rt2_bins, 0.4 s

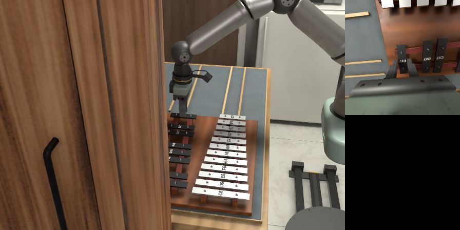R 631 161 932, 0 0 -100, -3 100 0, 27. Base. Camera 348 1399 1714, 21 -82 -53, -97 -24 -3

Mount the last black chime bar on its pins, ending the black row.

0 121 128 191 127 129 128 101 128 128 128
